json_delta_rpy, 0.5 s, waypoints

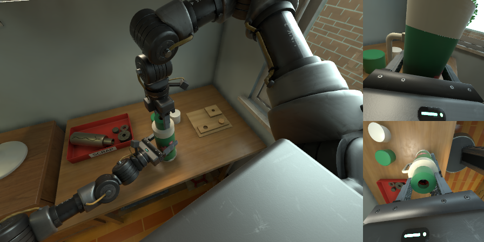R 448 -169 255, 0 0 -100, -100 -5 0, 55. L 451 -183 130, 24 -97 1, -97 -24 0, 82. Base. Camera 116 -42 658, 55 -35 -76, -54 -84 0

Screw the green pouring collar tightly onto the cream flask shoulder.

{"right": {"position": {"x": 0.2, "y": -0.4, "z": 0.6}, "rotation": {"roll": -0.1, "pitch": 0.0, "yaw": -62.8}, "grip": 0.63}, "left": {"position": {"x": -0.3, "y": 0.1, "z": 0.0}, "rotation": {"roll": -0.1, "pitch": 0.1, "yaw": 0.0}, "grip": 0.66}, "base": {"forward": 0.1, "left": 0.0, "turn_left": 0.0}}
